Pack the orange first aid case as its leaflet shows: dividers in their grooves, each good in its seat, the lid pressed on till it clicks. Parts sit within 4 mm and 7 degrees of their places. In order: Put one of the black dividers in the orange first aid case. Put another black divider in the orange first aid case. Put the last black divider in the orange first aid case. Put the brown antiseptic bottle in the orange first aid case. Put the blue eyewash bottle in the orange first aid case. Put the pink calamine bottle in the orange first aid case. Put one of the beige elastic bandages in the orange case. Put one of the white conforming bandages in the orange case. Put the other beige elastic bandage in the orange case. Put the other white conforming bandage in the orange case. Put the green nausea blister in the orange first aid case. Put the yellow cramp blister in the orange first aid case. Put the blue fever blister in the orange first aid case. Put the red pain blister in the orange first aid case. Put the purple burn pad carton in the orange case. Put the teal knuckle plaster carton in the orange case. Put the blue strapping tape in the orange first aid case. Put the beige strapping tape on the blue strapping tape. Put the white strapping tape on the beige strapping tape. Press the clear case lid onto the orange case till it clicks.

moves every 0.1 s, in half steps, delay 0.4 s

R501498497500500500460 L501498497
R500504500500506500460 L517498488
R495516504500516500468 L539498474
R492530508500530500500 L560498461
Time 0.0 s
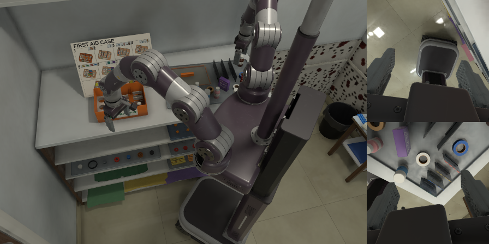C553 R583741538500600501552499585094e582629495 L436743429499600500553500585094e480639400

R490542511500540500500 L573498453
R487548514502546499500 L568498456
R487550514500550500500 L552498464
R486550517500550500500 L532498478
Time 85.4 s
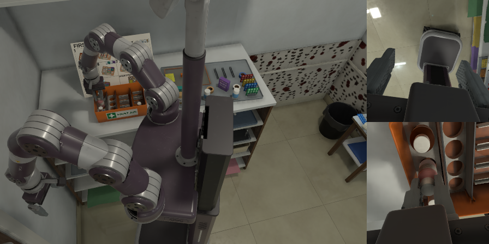C553 R397770488500600500598500522020e431658462 L386743339499600500511500599094e427629333

hold
R502500499
R502504499498498501500
R502508499
R502510499500500500500
R502510499
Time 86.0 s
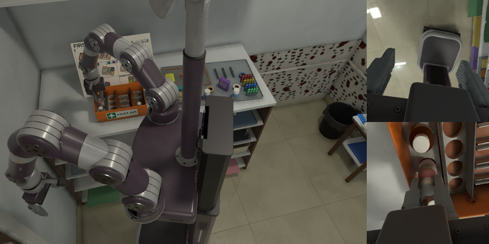C553 R397770487500600500598500522020e431659462 L386743339500600500511500599094e427629333

R501508497
R501508497
R504508498
R504508498
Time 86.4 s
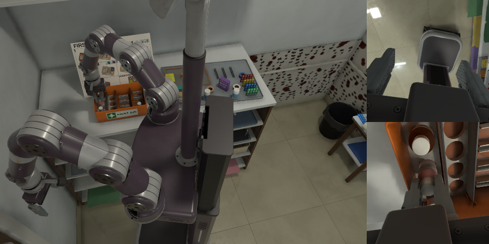C553 R397773488500600499597500523020e431660462 L386743339499600500511500599094e427629333

R502510499
R501508497
hold
hold
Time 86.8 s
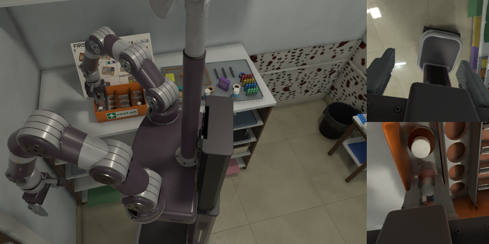C553 R397775488500600499597500523020e430662463 L386743339499600500511500599094e427629333

hold
hold
hold
hold
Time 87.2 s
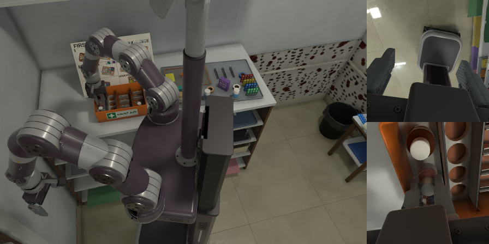C553 R397777488500600499597500523020e430664463 L387743339499600500511500599094e427629333

hold
R502498499500500500510
R502498499500500500506
hold
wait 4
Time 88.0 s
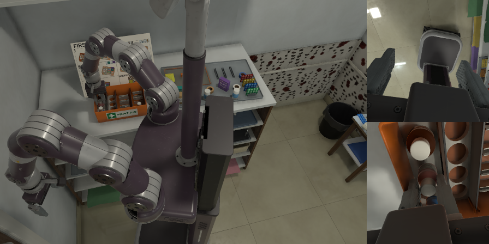C553 R397777488500600499597500523026e430664463 L386743339500600500511500599094e427629333

R501486497
R501472497
R502460499
R506454499500500500530
R527450502
R556454504
R591470509
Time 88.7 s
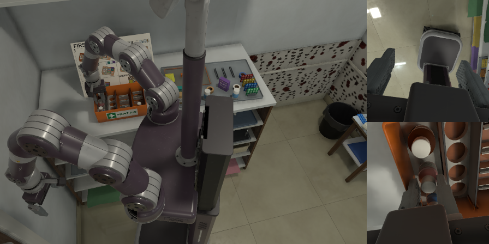C553 R397774488500600499597500523026e431662462 L386743339500600500511500599094e427629333

R614490512
R623498512
R623500512
R622500511
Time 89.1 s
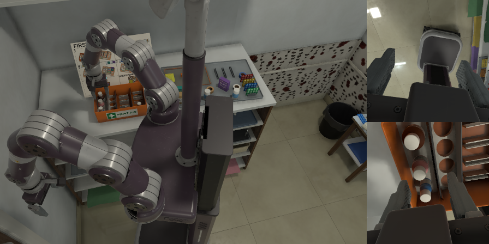C553 R402764488499600499597501523056e436652462 L386743339500600500511500599094e427629333

R622498511
R625498512
R625500512
R625500512
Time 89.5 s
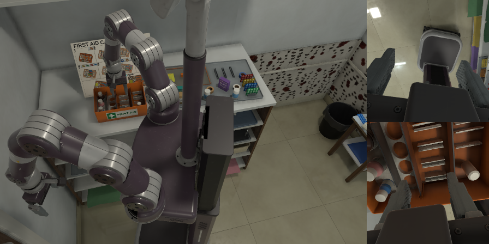C553 R424763491499600499597501523056e449645466 L387743339500600500511500599094e427629333

R625500512
R624502514
R623504512500500500500
R625504512
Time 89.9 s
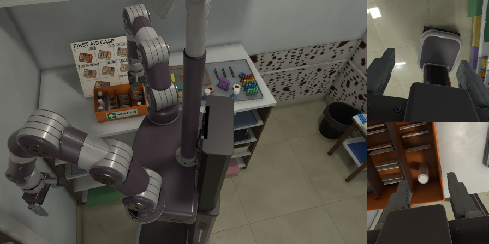C553 R450763494499600499597501523056e465642470 L387743339500600500511500599094e427629333

R625506512
R623506512
R623508512
R614508512
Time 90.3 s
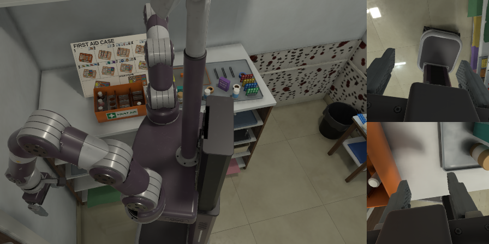C553 R480764498498600499597502523056e482642474 L386743339500600500511500599094e427629333

R602508510
R577504508
R552502504
R527500502
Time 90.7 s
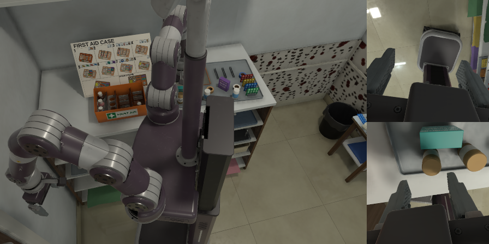C553 R506766501498600499597502523056e500645475 L387743339500600500511500599094e427629333

hold
hold
hold
R496508506502502499500
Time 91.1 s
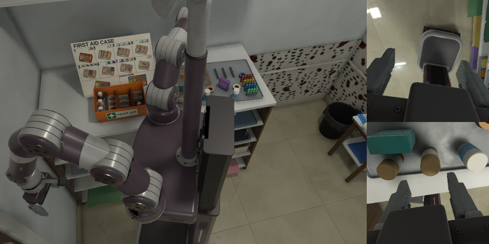C553 R522767503499600499597502523056e511648475 L387743339499600500511500599094e427629333

R495518513
R495526513
R495528509
R497530503502500499500
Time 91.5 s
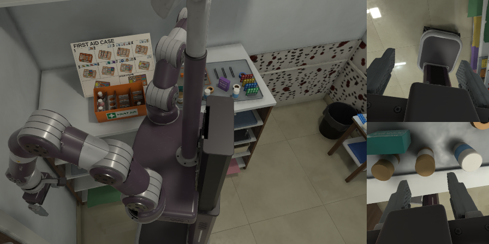C553 R524767503500600499597501523056e511648475 L387743339499600500511500599094e427629333

R499530498
R500524496
R501518497
hold
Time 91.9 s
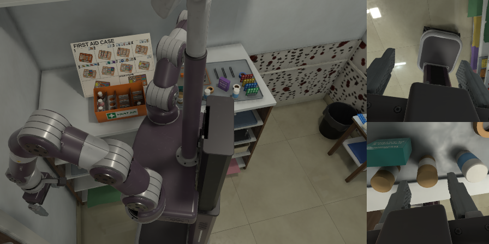C553 R523772506500600500598500522056e511653478 L387743339499600500511500599094e427629333

hold
R499498498
R499498498500500500466
hold
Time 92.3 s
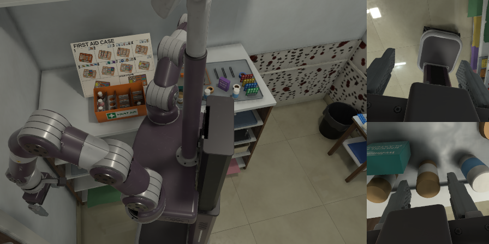C553 R523778506500600500598500522056e512658480 L387743339499600500511500599094e427629333

hold
hold
hold
hold
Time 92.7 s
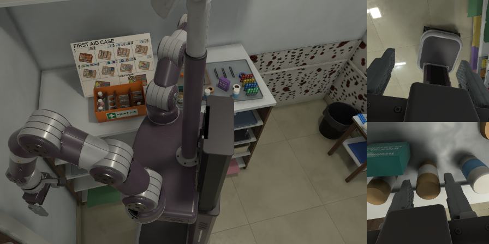C553 R523778506500600500598500522034e512658480 L387743339499600500511500599094e427629333

R501476497
R501452497
R500432500
R499424498
R499418498
R496422500
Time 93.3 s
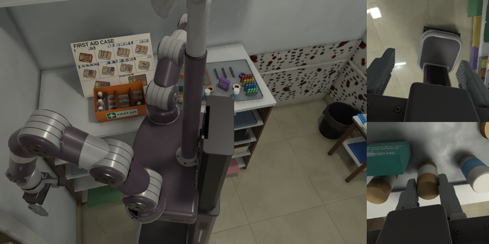C553 R523777506500600500598500522032e511656480 L387743339499600500511500599094e427629333

R473434498
R443450499
R410472499
R388490498
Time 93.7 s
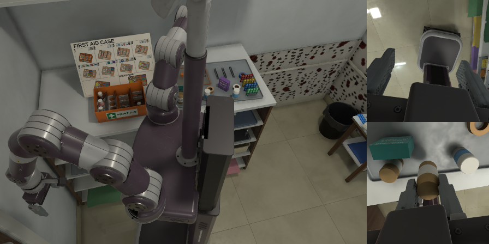C553 R523763506500600501598499522032e509644473 L387743339499600500511500599094e427629333

R377498496
R375500497
R377500498
R377500496
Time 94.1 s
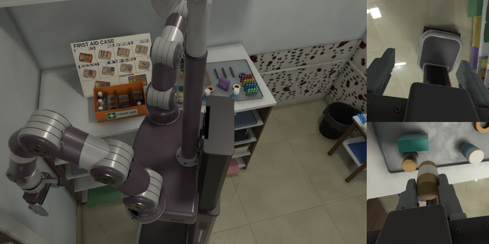C553 R512751506501600501598499522032e500636469 L387743339499600500511500599094e427629333

R377500496
R375500497
R376500499501500502500
R377502496
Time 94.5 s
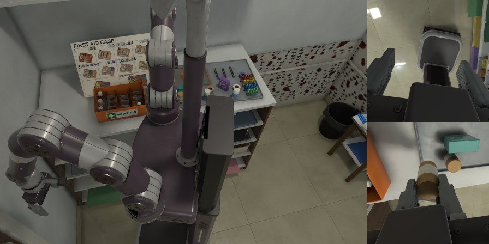C553 R485751506501600500598499522032e485635469 L387743339499600500511500599094e427629333

R378504496
R377506498
R377508498
R377508498
